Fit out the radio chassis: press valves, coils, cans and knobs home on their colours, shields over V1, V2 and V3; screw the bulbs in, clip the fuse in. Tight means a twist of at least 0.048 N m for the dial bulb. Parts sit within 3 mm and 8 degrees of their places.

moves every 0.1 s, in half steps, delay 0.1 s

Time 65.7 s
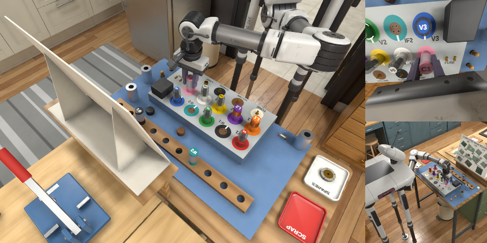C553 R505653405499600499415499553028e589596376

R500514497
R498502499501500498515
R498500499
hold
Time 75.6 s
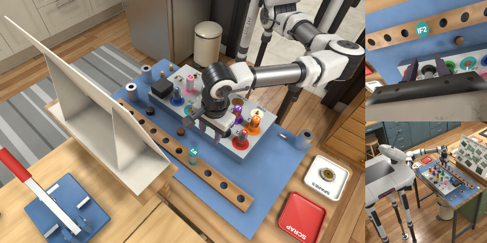C553 R515650343500600500425500566043e595602375

R455500457
R471500472
R487498487
hold
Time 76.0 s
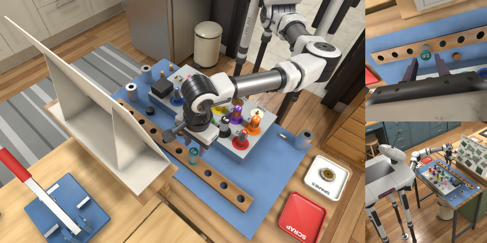C553 R507650335500600500425500566043e586602375

hold
hold
R500516500
R500534500
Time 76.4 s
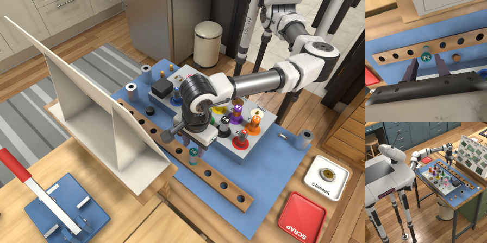C553 R507650335500600499425500566043e586602375

R500548500
R500550500
R501542498
R500528500
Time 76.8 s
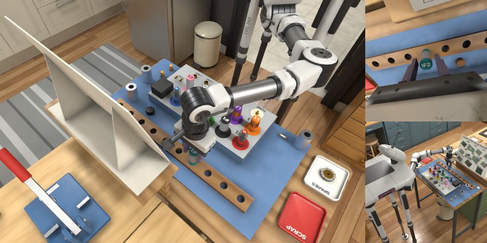C553 R507660335500600499425500566043e587606374

R500514500
hold
R500500500
R500500500500500500460
R500500500500500500460
R500500500500500500460
hold
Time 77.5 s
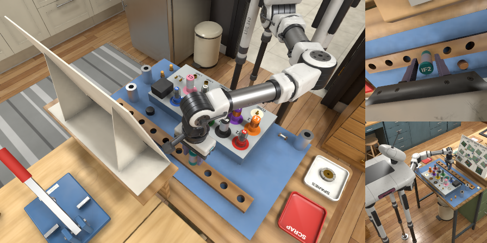C553 R507662335500600499425500566043e587608374

R500500500500500500460
hold
hold
hold
R500480500
